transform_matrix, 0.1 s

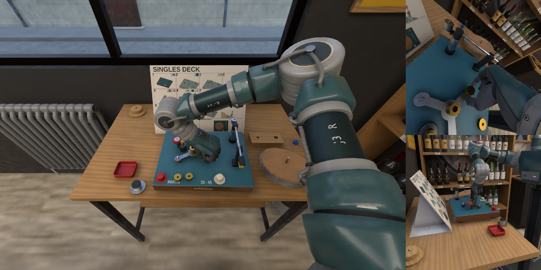R 462 -130 883, 0 0 -100, -37 -93 0, 17, tips 15 24 124, 15 70 125, 6 43 72, -10 41 64, -21 39 56. Base. Camera 132 -23 1345, 68 -18 -71, -26 -97 0
matrix: 0.930 -0.366 0.003 0.462 -0.366 -0.930 -0.004 -0.130 0.004 0.003 -1.000 0.883; gripper: 0.017; thumb: 0.015 0.024 0.124; index: 0.015 0.070 0.125; middle: 0.006 0.043 0.072; ring: -0.010 0.041 0.064; little: -0.021 0.039 0.056
base: 0.000 0.000 0.000

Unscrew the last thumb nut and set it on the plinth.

matrix: 0.650 -0.760 -0.002 0.463 -0.760 -0.650 -0.004 -0.129 0.001 0.004 -1.000 0.883; gripper: 0.018; middle: 0.006 0.043 0.074; ring: -0.010 0.040 0.066; little: -0.021 0.039 0.059
